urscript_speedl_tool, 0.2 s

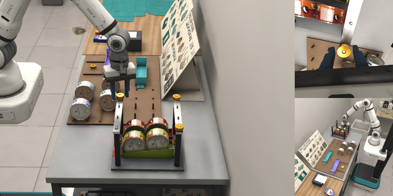R -95 854 1359, -1 100 0, -95 -1 -30, 40. Base. Camera 1044, 0 54 84, 100 -1 0

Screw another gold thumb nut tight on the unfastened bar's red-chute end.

speedl(in_tool([0.000, 0.002, 0.000, 0.00, 0.01, -2.00]), a=5)
rq_move(162)
set_base([0.000, 0.000, 0.00])
